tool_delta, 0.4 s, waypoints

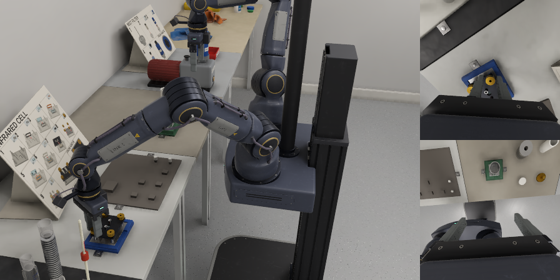R -39 586 1602, 0 100 0, 20 0 98, 110. L -315 855 983, 0 100 0, -68 0 73, 29. Base. Camera 900, 1 50 87, 100 -1 0

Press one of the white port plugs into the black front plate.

R500500500500500500500 L457526474500500451495 B500500500
